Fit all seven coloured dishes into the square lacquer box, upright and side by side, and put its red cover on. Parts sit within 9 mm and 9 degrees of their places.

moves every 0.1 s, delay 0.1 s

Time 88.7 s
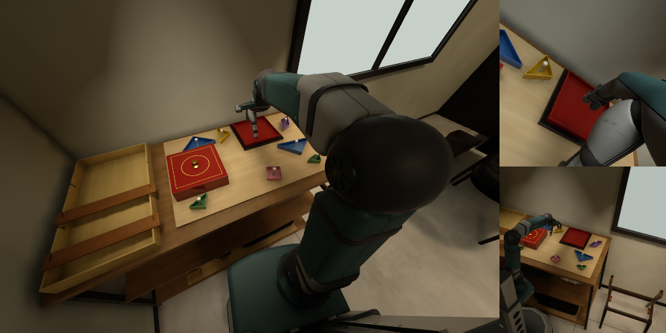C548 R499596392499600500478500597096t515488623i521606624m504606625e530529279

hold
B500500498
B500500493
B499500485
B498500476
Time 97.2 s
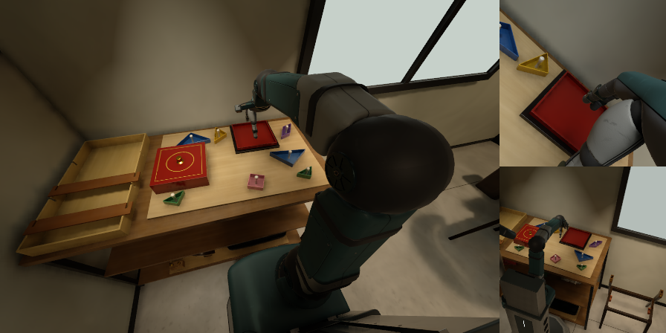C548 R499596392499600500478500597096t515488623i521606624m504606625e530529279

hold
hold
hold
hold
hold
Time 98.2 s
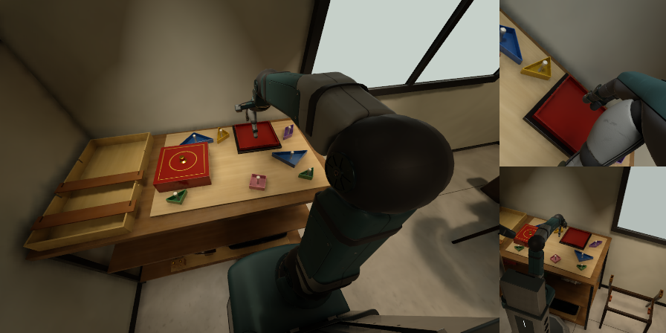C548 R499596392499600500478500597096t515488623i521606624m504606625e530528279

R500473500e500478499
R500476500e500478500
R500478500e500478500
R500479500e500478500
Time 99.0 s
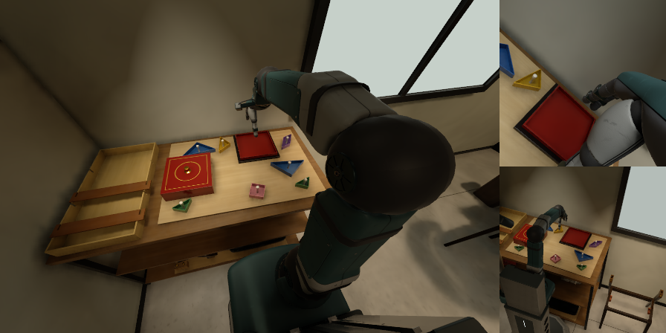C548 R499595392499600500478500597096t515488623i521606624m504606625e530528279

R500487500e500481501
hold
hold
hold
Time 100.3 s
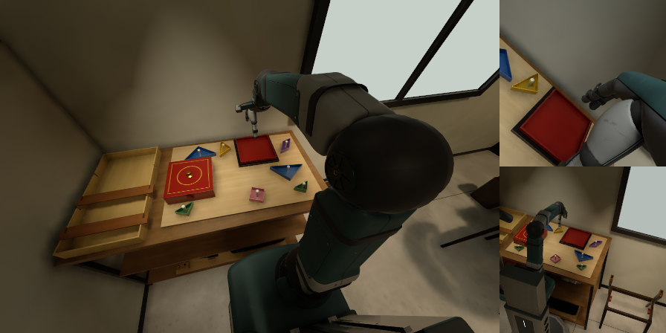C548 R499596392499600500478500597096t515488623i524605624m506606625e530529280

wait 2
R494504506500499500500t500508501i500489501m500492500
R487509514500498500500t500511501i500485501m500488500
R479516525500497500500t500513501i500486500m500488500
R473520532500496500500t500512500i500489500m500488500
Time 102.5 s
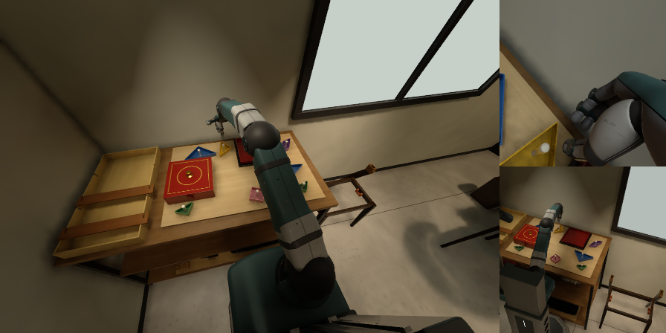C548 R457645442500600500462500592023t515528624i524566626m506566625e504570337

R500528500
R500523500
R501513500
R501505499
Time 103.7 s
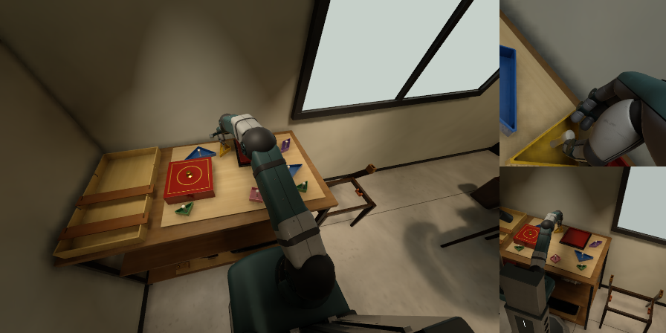C548 R457661442500600500462500592023t515528624i524566626m506566625e503576341

R500508500
hold
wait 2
Rt500505500i500493500m500495500
hold
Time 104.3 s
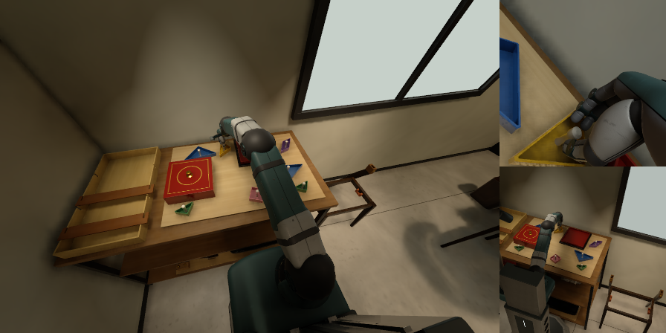C548 R457663442500600500462500592023t515528624i524566626m506566625e503577341

Rt500505500i500493499m500495500
Rt500504500i500493499m500495500
Rt500504500i500494500m500495500
Rt500504500m500495500
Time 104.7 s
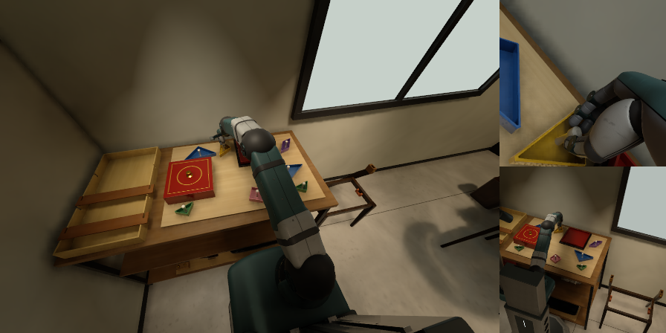C548 R457663442500600500462500592010t515533625i524557625m506559625e503577341

Rt500499500i500501500m500497500
Rt500505499i499498499m500498499
Rt501508497i499497498m500498498
Rt501507498m500499499
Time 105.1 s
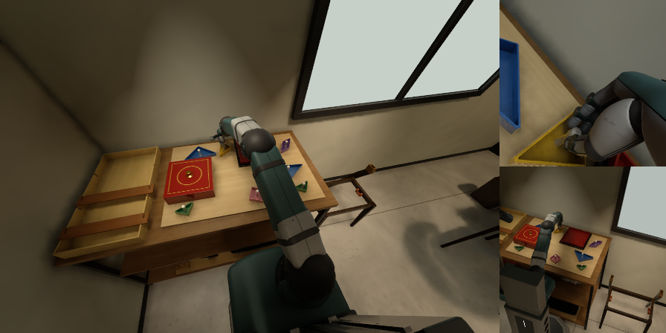C548 R456663442500600500462500592008t515533625i524556626m506557626e503577341

Ri500496499m500497499
hold
Rt500506499
hold
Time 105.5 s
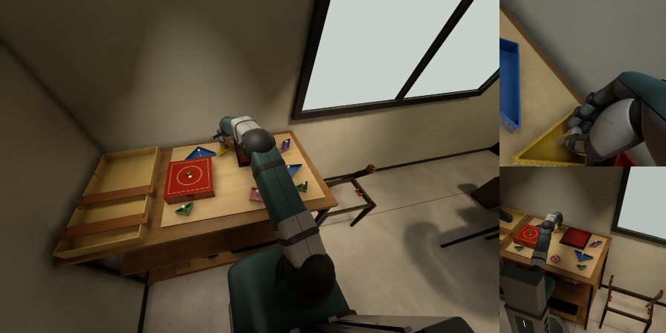C548 R457663442500600500462500592007t515534624i525555626m507557626e503577341

hold
hold
hold
hold
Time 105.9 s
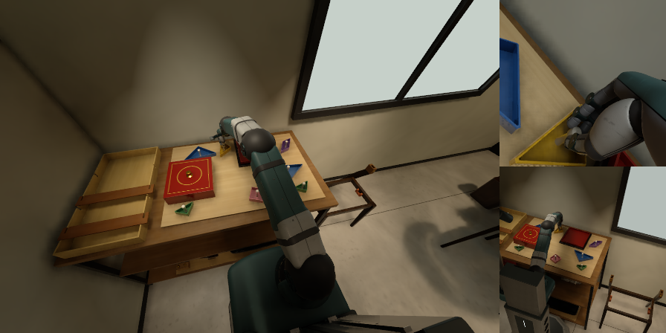C548 R457663442500600500462500592007t515534625i525555626m507557626e503577341

hold
hold
R502492495
R504484488500499500500
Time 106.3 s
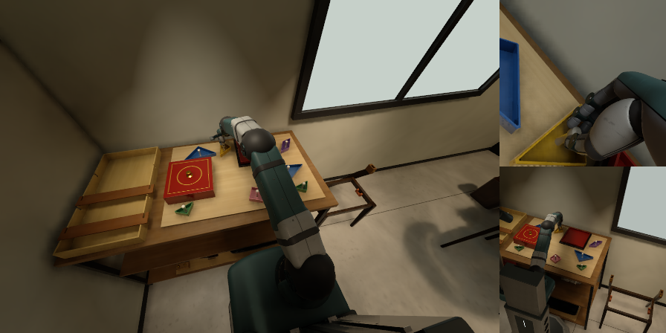C548 R457662441500600500462500592007t515534625i525555626m507558626e503576340

R507485472
R510495460500499500500t501507498
R508508466t501508498m500496498
R504515481
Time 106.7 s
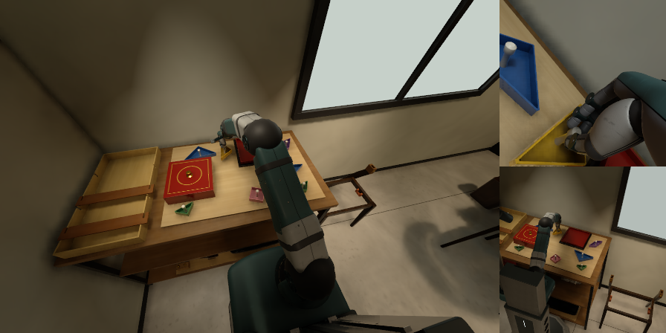C548 R460660429500600501461499592007t515534625i525555626m507558626e505563333

R501513493i498496499
Rm499496498
hold
hold
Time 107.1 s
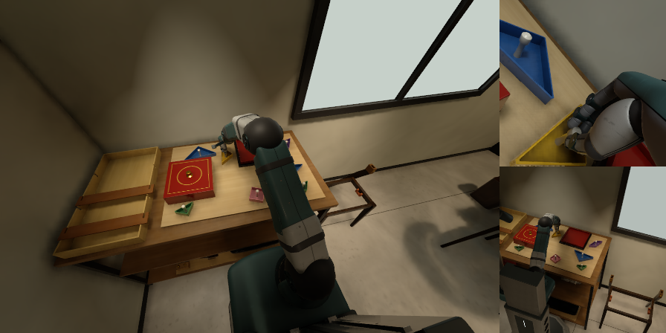C548 R460663427500600500461500592007t515534625i524555626m506557626e505563333

Rt501506499i500497499m500497499
Rt501502500i500499500m500499500
Rt500499500i500501500m500501500
Rt500497500i500503500m500503500
Rt500495500i500505500m500505500
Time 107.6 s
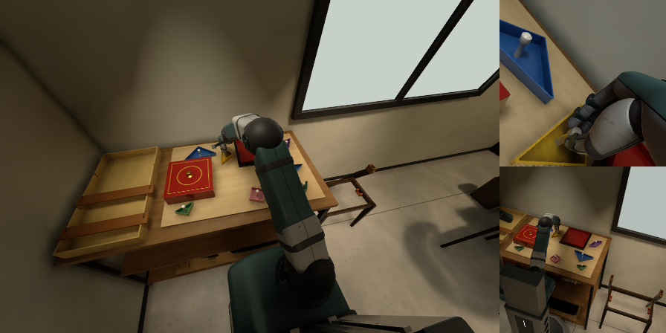C548 R460663427500600500461500592010t515533625i524556626m506559626e505563333

Rt500492499i501512499m500510499
Rt500495499i500510499m500506499
Rt500498499i500506499
Ri499501500
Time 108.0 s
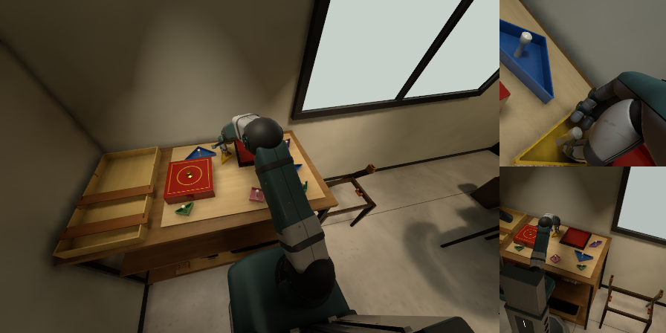C548 R460663427500600500461500592025t515527624i524567625m506566625e505563333

Rt500501500
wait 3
R500499500
R500497500
R500489500
R500481500
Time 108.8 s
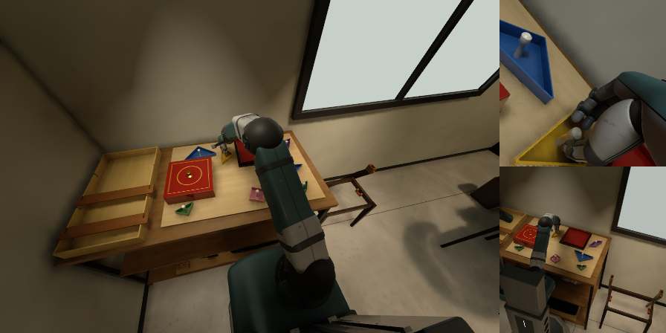C548 R460662427500600500461500592024t515528624i523566625m506566625e505563332

R497473501500499500500
R491472501500498500500
R474479502500496500500
R457489503500494500500
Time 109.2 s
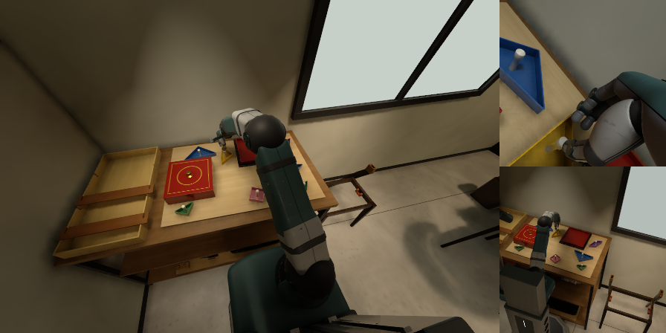C548 R457652427500600500459500591024t515528624i523566625m506566625e504560330

R447497504500493500500
R445499505500493500500
R445500504500493500500
R448502503500493500500
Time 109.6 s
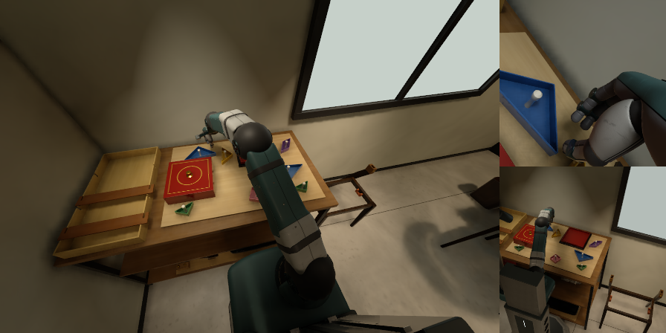C548 R436650429500600500450500587024t515528624i523566625m506566625e494571334

R461509502
R478513501501498501500
R491510500
hold
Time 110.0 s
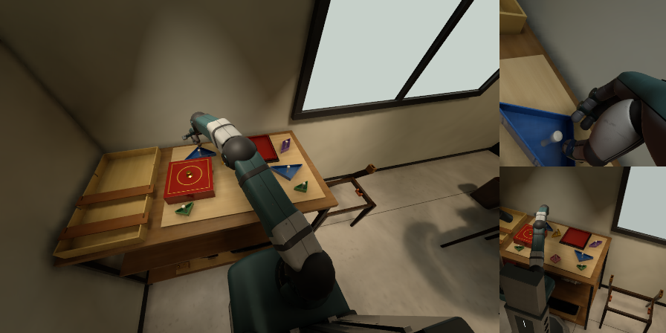C548 R423654430500600500445500584024t515528624i523566625m506566625e489581336

R499500500500500500500
hold
hold
R500505500
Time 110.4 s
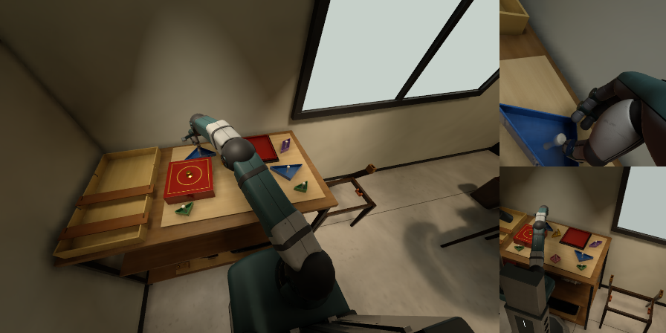C548 R422654430500600500445500583024t515528624i523566625m506566625e489582336

R500511500
R500515500
R500516500
R500515500
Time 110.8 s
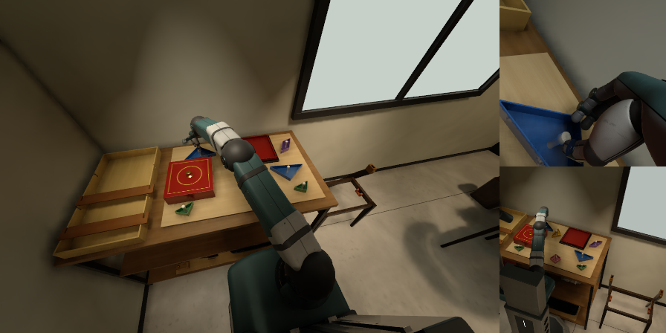C548 R422659430500600500445500583024t515528624i523566625m506566625e488584337

R500513501
R500508500
hold
R500500500
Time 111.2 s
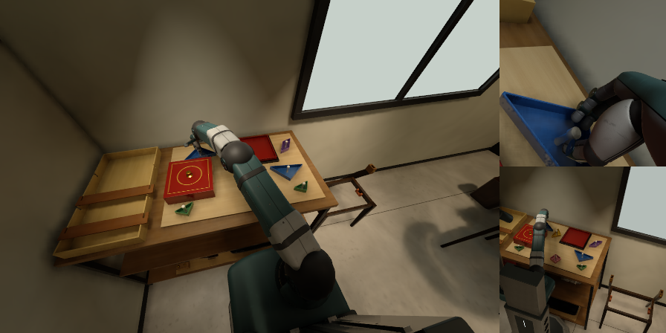C548 R422663430500600500445500583024t515528624i523566625m506566625e488586337

hold
hold
Rt500505500i500495500m500496500
hold
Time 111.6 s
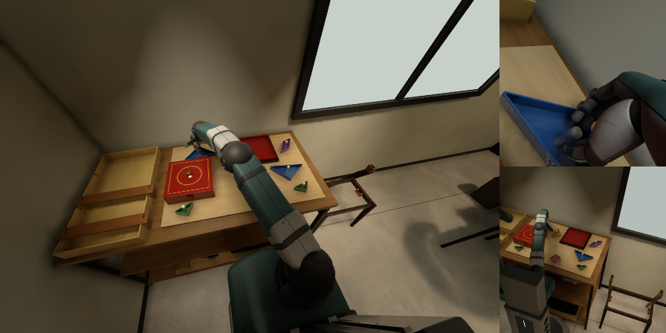C548 R422663430500600500445500583023t515528624i523566625m506566625e488586337

Ri500495500m500496500
Rt500504500i500495500m500496500
Rt500504500i500495500m500496500
Rt500504500i500495500m500496500
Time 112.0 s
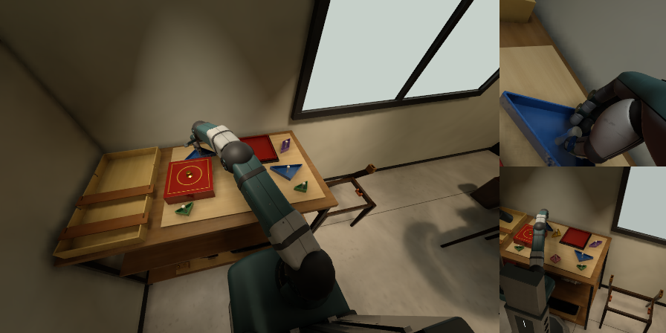C548 R422663430500600500445500583013t515533624i524559626m506561625e488586337

Rt500499500i500494500m500496500
Ri500499500m500496501
Ri500500499m500498500
Rt501507498i499497498m500500499
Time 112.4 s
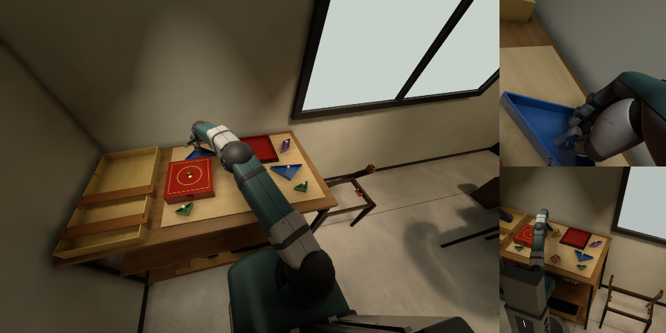C548 R422663430500600500445500583010t515532625i524556626m506557626e488586337

Rt501510498
Rt501508498
Rt500506499m500499500
Ri499496499
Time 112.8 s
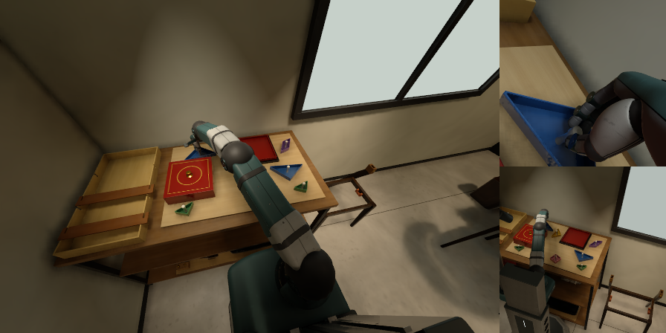C548 R422663430500600500445500583008t515535624i524557625m506558625e488586337

Rm500498499
hold
hold
hold
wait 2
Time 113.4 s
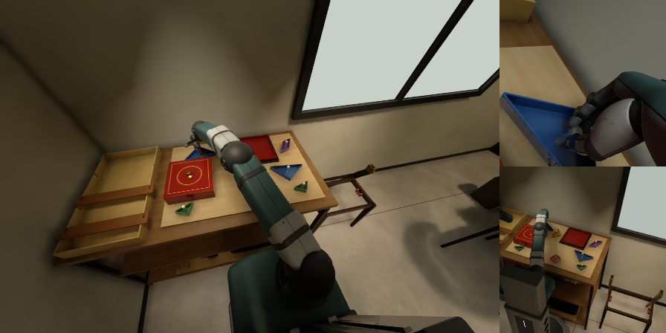C548 R422663430500600500445500583008t515534625i524556626m506558625e488586337

R501490500
R501480500
R500472500t501506498
R500469499
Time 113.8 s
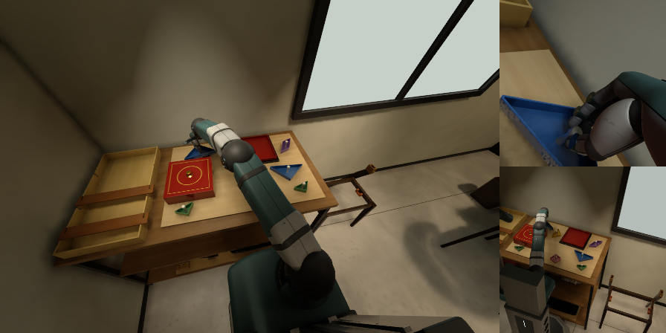C548 R422657430500600500445500583008t514534625i524556626m506558625e488583336

R501467499i499495499
R505468497t502507498m500497499
R516473488500501500500
R528480477500502500500
